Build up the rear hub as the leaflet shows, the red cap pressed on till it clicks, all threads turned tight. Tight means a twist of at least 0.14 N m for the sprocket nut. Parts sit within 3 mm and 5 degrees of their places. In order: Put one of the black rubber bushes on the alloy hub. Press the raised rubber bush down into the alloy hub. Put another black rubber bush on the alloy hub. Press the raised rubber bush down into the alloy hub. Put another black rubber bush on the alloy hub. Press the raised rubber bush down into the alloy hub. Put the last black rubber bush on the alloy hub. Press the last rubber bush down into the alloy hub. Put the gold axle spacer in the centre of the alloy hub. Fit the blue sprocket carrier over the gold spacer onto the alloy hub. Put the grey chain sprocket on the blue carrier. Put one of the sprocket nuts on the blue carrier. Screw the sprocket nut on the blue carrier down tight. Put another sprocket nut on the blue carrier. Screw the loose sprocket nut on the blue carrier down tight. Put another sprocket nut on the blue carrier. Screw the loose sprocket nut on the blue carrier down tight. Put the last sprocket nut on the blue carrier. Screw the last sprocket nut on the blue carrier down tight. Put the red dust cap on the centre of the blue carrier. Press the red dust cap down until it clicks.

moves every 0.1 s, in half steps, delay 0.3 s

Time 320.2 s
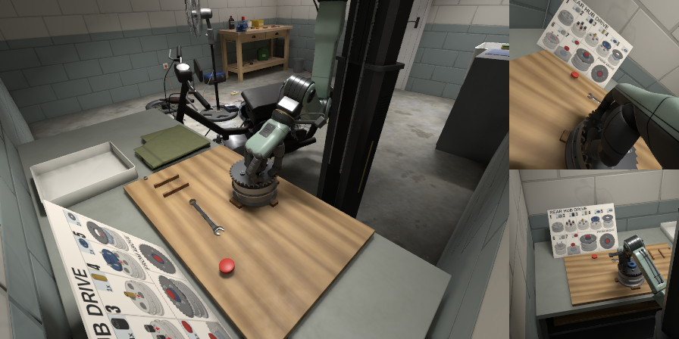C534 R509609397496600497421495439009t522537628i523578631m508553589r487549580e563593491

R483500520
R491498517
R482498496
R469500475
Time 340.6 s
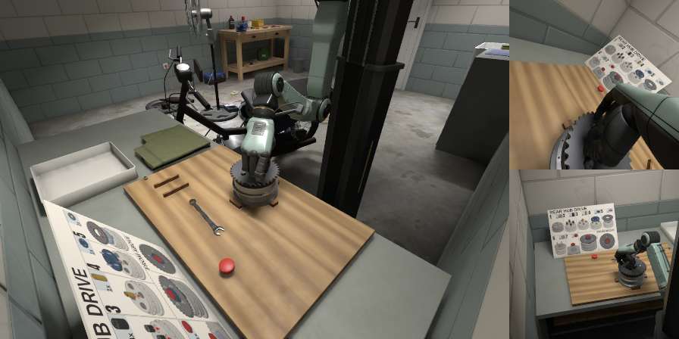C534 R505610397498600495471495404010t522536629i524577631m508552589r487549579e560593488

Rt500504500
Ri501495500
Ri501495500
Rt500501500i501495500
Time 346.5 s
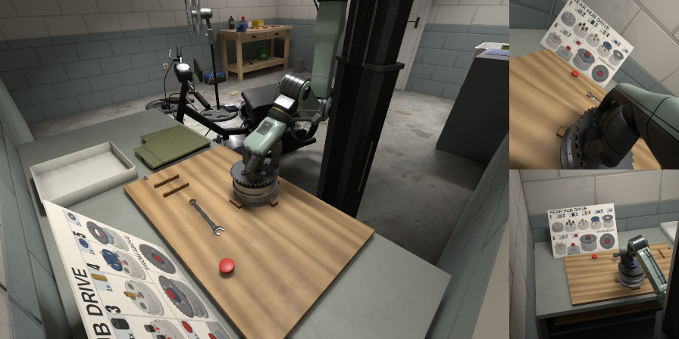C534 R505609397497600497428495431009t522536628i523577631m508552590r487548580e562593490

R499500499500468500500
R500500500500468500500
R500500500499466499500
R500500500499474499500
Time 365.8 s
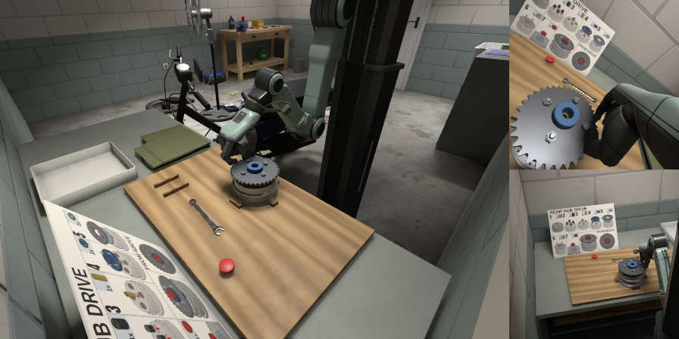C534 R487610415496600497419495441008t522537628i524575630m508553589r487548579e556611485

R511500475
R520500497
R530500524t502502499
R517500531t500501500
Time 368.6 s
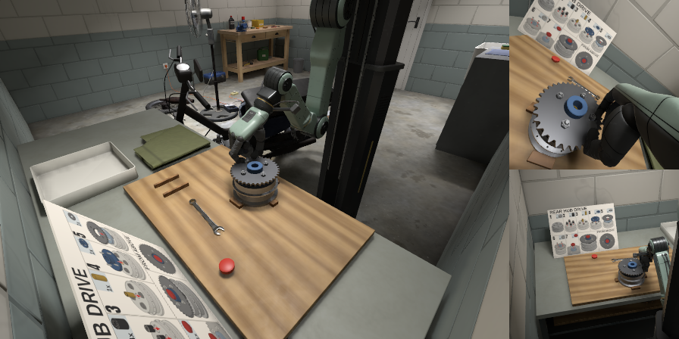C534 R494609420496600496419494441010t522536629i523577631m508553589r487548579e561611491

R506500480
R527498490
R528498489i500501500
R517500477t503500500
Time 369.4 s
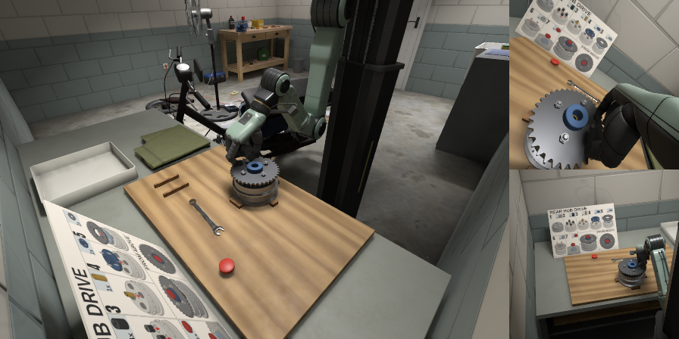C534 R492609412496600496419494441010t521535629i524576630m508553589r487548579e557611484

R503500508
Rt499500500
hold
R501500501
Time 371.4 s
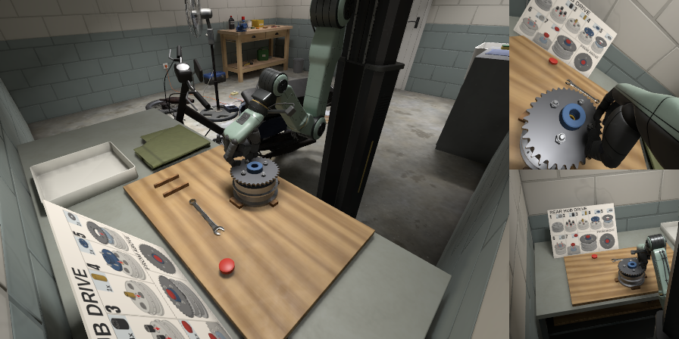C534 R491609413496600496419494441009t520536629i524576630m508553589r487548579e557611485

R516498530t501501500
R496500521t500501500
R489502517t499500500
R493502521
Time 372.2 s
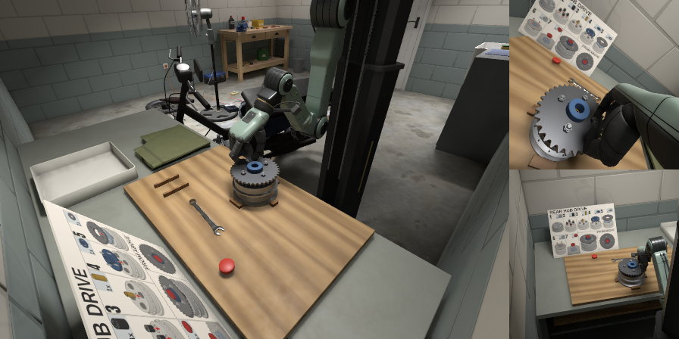C534 R494610418496600496419494441010t523537629i524578631m508553589r487548579e561611490

R466500466i500500501
R504500482
R527498490i500501500
R527500487
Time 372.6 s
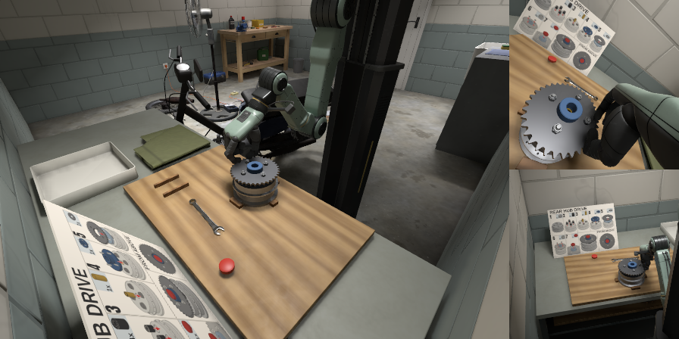C534 R487610415496600497419495441008t522536629i524575630m508553589r487548579e555611485

R518500476
R511502475t504501499
R520502497t504502499
R530500524
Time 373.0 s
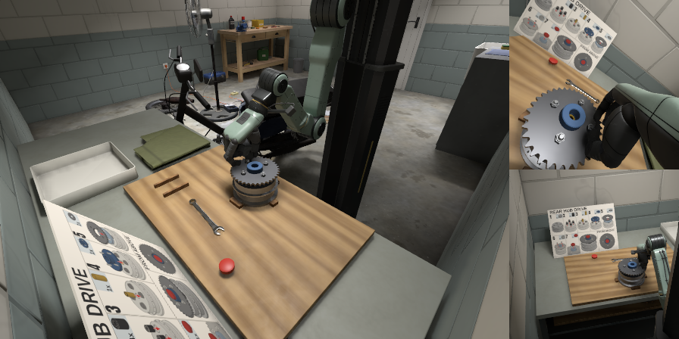C534 R491609413496600496419494441010t520535629i524576630m508553589r487548579e557611485

R516498530
R496500521t499500500
R490502518
R493502521
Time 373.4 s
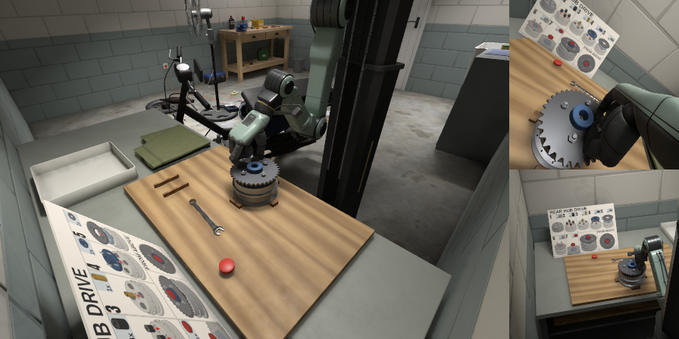C534 R496610414496600496420494441009t524537628i524577631m508553589r487548579e560611488

R499500527i500497499
R499500524
R472500494i500496499
R445500465i500498500
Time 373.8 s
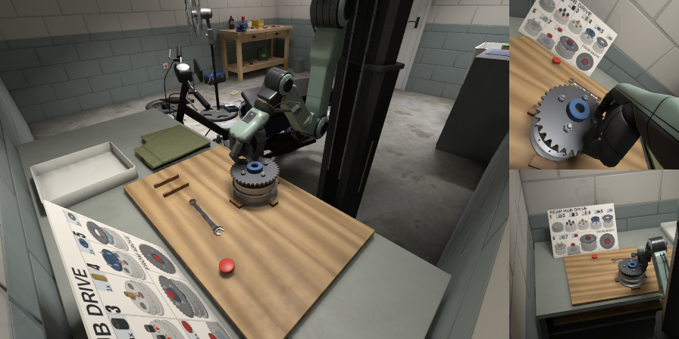C534 R494610418496600496419494441010t523537628i523578631m508553589r487548579e561611490

R466500466i500501500
R506500483
R527498490i500501500
R528500486
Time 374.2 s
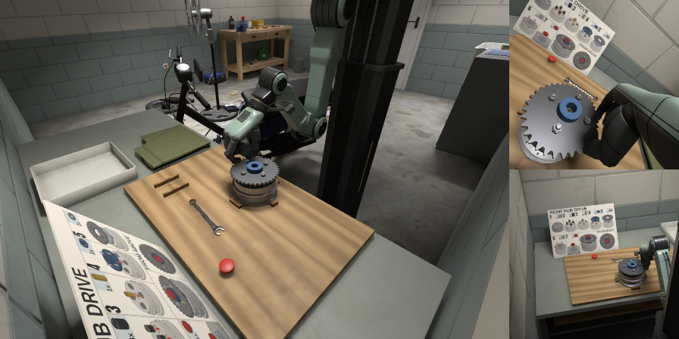C534 R487610415496600497419495441008t523537628i524575630m508553589r487548579e555611484

R520500477t503499501
R511502475t505500501
R507502493t506501500
R507500518
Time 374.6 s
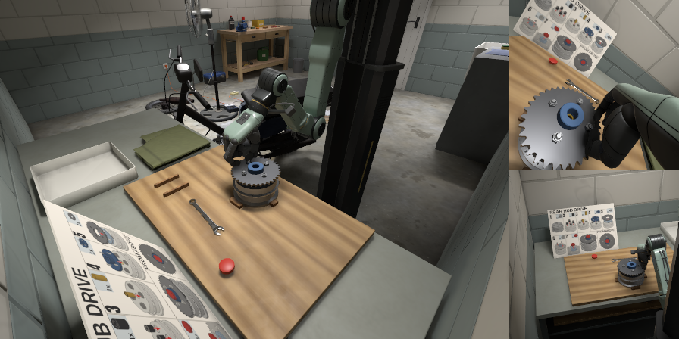C534 R491609413496600497419495441009t518536628i524576630m508553589r487548579e557611485

R506500523
Rt500501499
Rt499500499
R499500499t498500500
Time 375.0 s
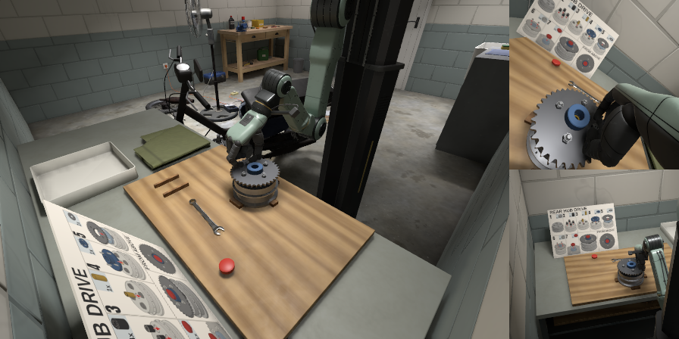C534 R492609413496600496419494441009t524536629i524576630m508553589r487548579e558611486

R500500500
R511500500
R520500497
R510500504
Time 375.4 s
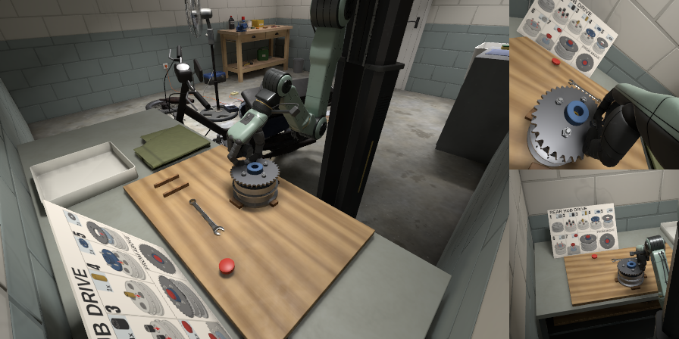C534 R492610414496600496419494441009t523537629i524576630m508553589r487548579e558611486

R497500517
R496502530
R496502533i500496499
R472502503
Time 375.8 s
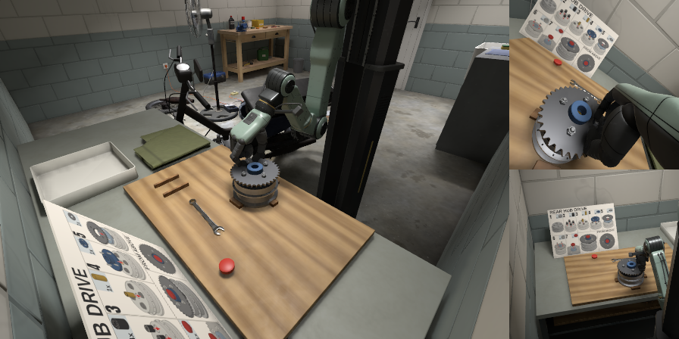C534 R494609414496600496419494441010t522536629i523579631m508553589r487548579e559611488

R448500467
R466500466i500500501
R503500480i500501500
R524498490
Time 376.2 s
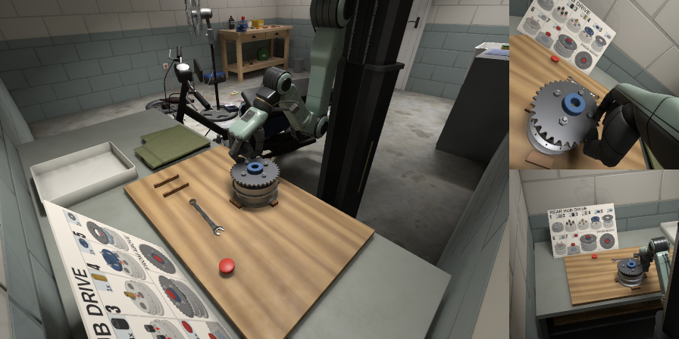C534 R490609417496600496419494441009t522536629i524575630m508553589r487548579e556611485

R528500489
R520500477t505500500
R513500473
R520502497t504502499
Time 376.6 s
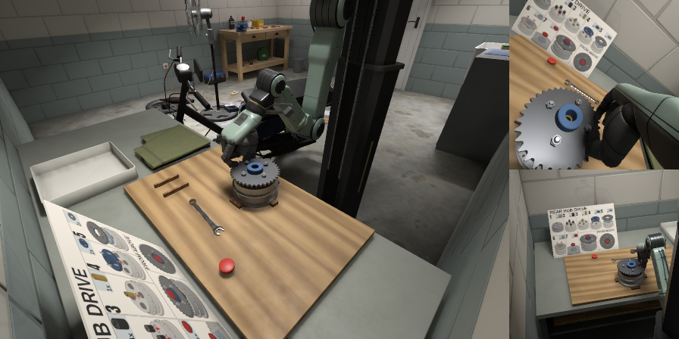C534 R489609413496600497419495441009t519536629i524576631m508553589r487548579e556611484

R528502525
R517498531
R496498521t499500500
R489502517
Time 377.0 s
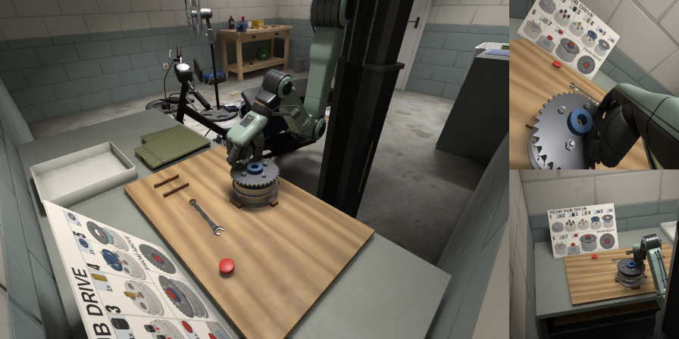C534 R494610411496600497419495441009t524537628i524576630m508553589r487548579e558611486

R491502520t498500500i500498499
R499500527i500498500
R499500524
R472500494i500496499
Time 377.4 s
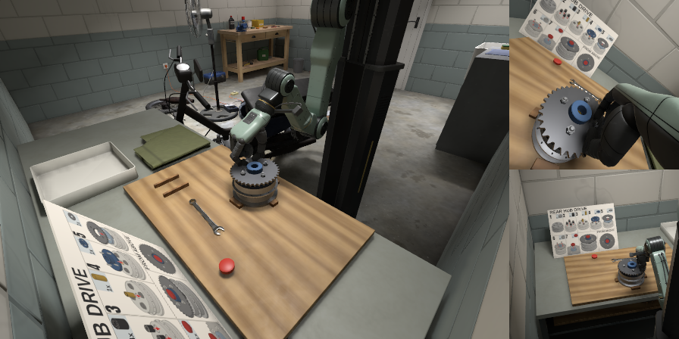C534 R494610415496600496419494441009t523537628i524578631m508553589r487548579e560611488

R446500466
R466500466i500499500
R506500480i500501500
R525500489
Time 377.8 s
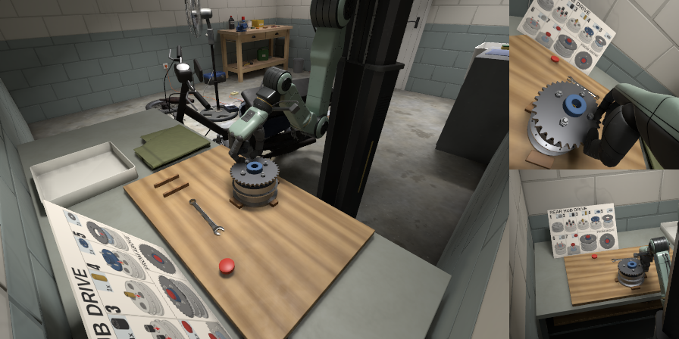C534 R490609417496600496419494441008t522537628i524576630m508553589r487548579e556611485

R528500486t504500501
R521502476t505499501
R518502473t509498501
R531502492
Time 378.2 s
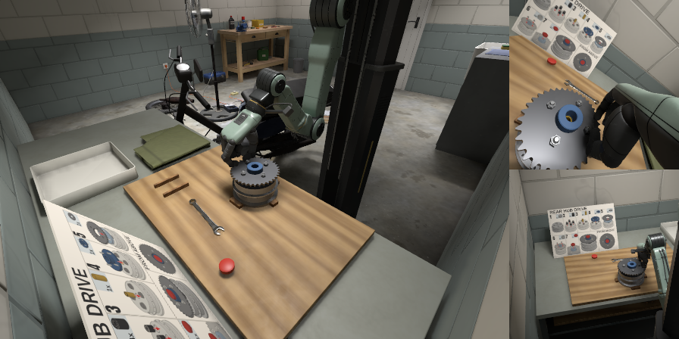C534 R489609413496600497419494441007t517538628i524576630m508553589r487548579e556611484

R545504511t513499501
R533504513t515499501
R501500516t504500500
R487500521t499500500
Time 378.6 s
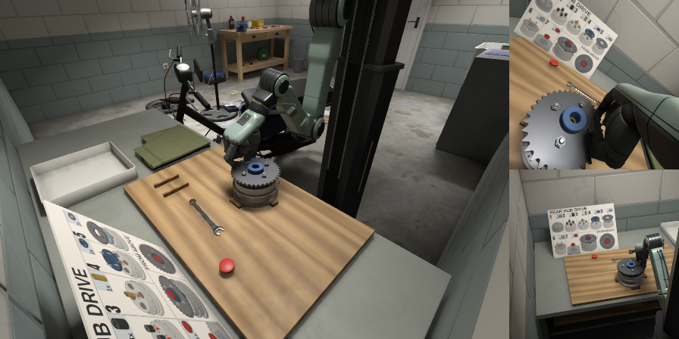C534 R493609412496600496420495441009t517537629i524576630m508553589r487548579e558611486

R490502524t497500500
R499500527t497500500
R499500521i500498500
R472500491
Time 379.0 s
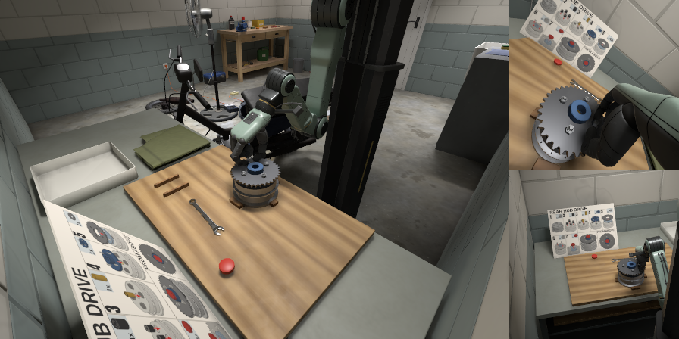C534 R494609415496600496420494441010t525536629i523577631m508553589r487548579e560611488

R445500465
R466500466i500501500
R506500480i500501500
R527498490
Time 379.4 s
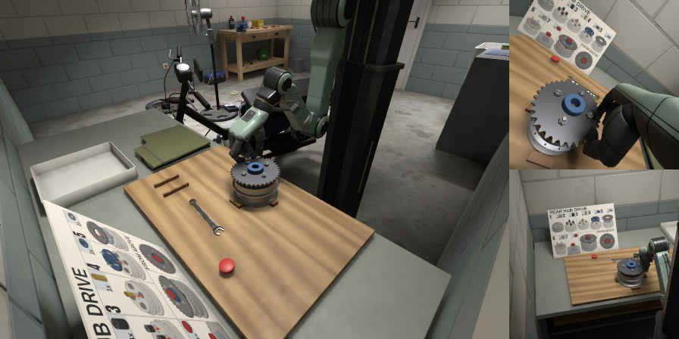C534 R490609416496600496419494441009t522536629i524576631m508553589r487548579e556611485

R528500489
R520502477t505499501
R514502472t508500501
R513504487t510501500
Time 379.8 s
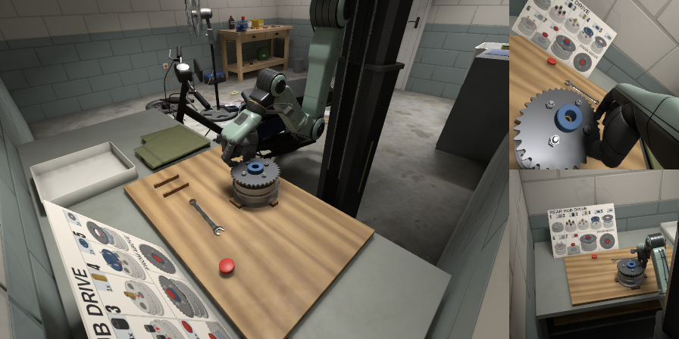C534 R489609413496600497419494441009t517537628i524576631m508553589r487548579e556611484

R508504514t507503499
R503500523t502502499
R500498514t499500500
Rt497500500
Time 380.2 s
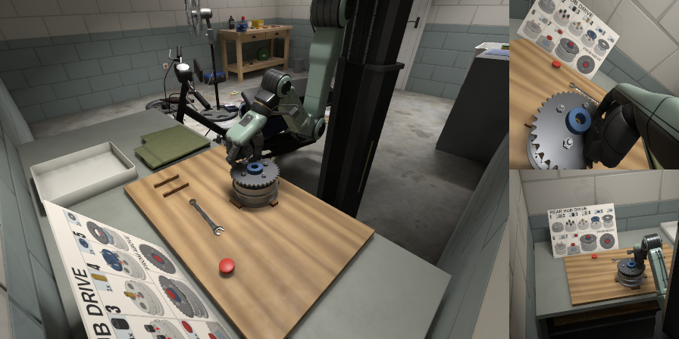C534 R492610410496600497420495441010t524536629i524577631m508553589r487548579e557611485

hold
hold
hold
hold
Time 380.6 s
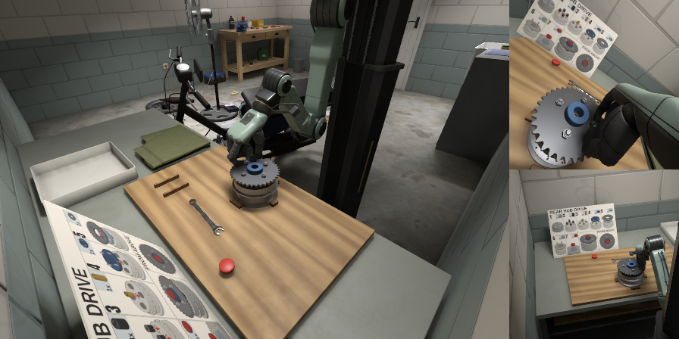C534 R493609413496600496419494441009t524537629i524577631m508553589r487548579e558611486

hold
R500500500
hold
hold
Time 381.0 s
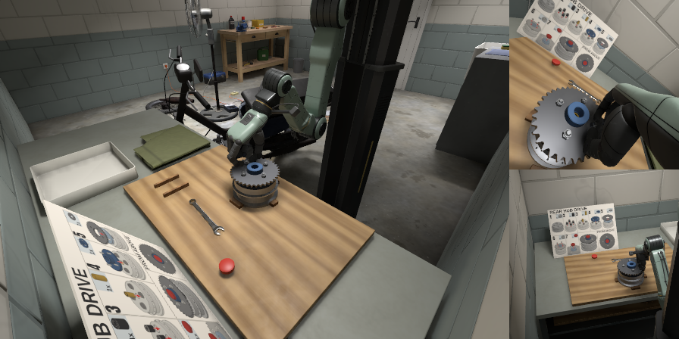C534 R493609413496600496419494441009t523537629i524577631m508553589r487548579e558611486

R511500503
R518500504
R508500511
R494500520i500499500
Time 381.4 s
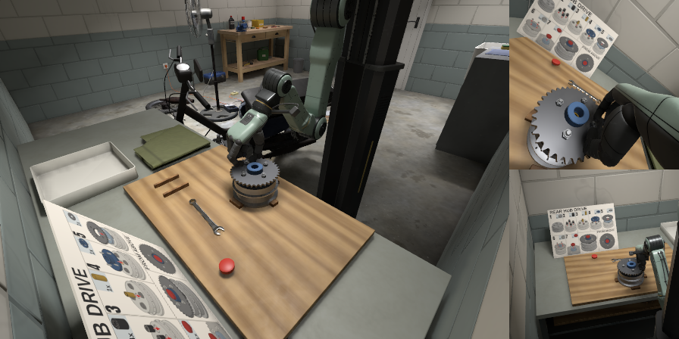C534 R493609413496600496419494441009t523537629i524577631m508553589r487548579e558611486

R496502530i500497499
R496502530
R470500501t499500500
R445498467
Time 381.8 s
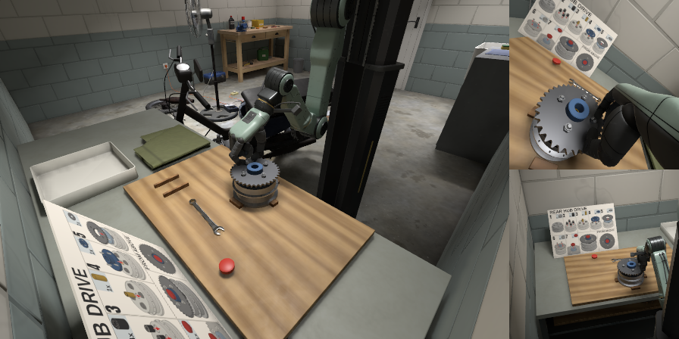C534 R494609417496600496419494441010t523537629i523579631m508553589r487548579e560611489

R466500466
R506502480
R527500490
R528498489
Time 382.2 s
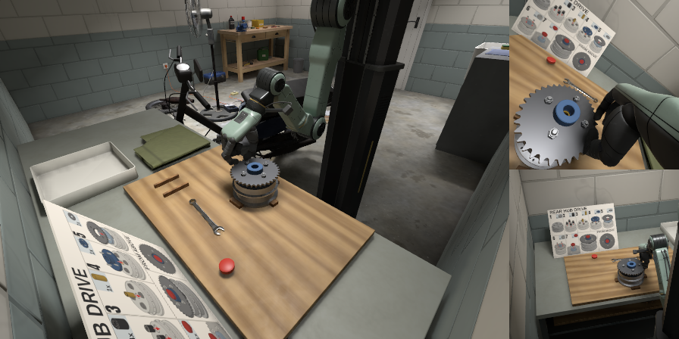C534 R487609414496600497419495441008t522537629i524576630m508553589r487548579e555611484

R518500479t505498500
R513502473t508498501
R516502490
R520502509
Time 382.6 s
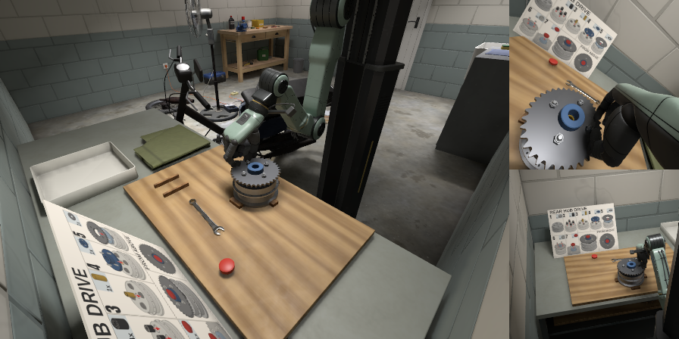C534 R490609412496600497419494441008t514537628i524576630m508553589r487548579e556611484

R518502510t514499500
Rt515497501
Rt515495501
R511500494t516495502
